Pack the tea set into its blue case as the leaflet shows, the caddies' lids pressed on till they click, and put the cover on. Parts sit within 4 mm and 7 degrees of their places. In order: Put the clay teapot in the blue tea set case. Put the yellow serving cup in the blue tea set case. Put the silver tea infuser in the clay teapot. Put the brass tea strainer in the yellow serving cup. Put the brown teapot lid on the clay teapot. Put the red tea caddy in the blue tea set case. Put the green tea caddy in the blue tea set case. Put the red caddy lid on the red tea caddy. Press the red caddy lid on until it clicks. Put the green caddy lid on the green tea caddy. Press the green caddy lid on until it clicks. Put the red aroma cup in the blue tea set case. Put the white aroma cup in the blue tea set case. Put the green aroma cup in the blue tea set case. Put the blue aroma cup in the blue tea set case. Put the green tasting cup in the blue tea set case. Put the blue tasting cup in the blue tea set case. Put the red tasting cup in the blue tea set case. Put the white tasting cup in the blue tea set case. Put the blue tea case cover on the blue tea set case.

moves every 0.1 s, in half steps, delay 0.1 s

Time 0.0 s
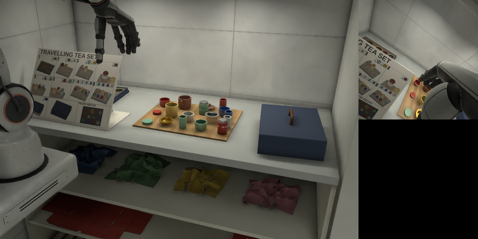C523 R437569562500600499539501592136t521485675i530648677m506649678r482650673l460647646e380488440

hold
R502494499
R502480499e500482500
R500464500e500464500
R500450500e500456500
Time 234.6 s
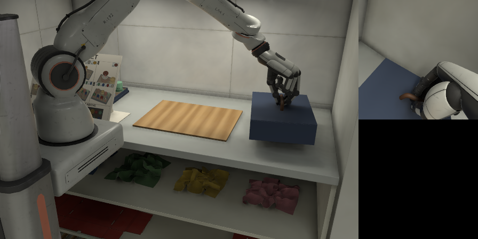C523 R586607550504600498594496468000t522558675i533572677m509571677r486561580l469560572e472496506

R406490553501484502500
R405490551500484503500
R406490550500484503500
R406490553500482503500
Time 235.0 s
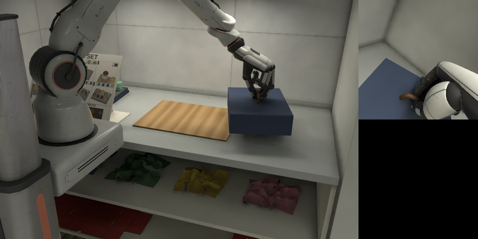C523 R566606562505600499598495479000t522558675i533572677m509571677r486561580l469560572e460488507

R405490551500480503500
R405490551500480503500
R404490554501480502500
R406490553501478502500
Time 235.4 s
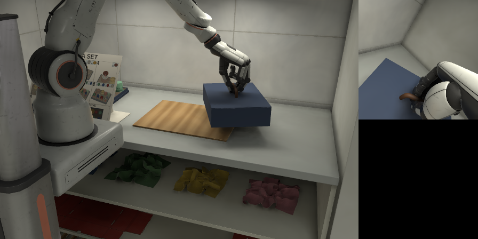C523 R542604575505600499600495495000t522558675i533572677m509571677r486561580l469560572e450483506

R406490553500478503500
R406490553500478503500
R406490553500476503500
R408490552500476503500
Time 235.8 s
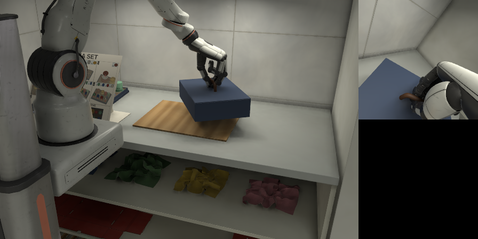C523 R522602587505600500599495513000t522558675i533572677m509571677r486561580l469560572e442480506

R406490553501476504500
R403490553503476503500
R404490554501476502500
R408490552500476503500
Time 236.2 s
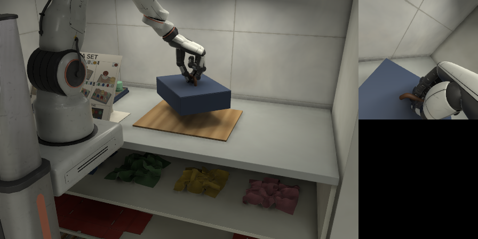C523 R504601597505600501596495528000t522558675i533572677m509571677r486561580l469560572e435478506

R406490553500474503500
R406488553501476502500
R408490552501476502500
R408490552500476503500
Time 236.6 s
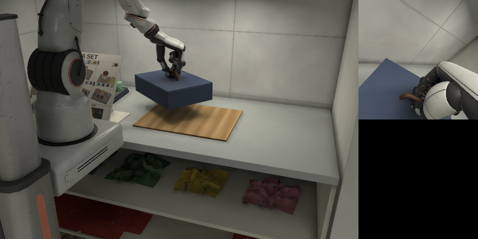C523 R484599609505600501589495545000t522558675i533572677m509571677r486561580l469560572e429478507

R408490552501476504500
R409488553503476503500
R406488553501476502500
R406490553501476502500
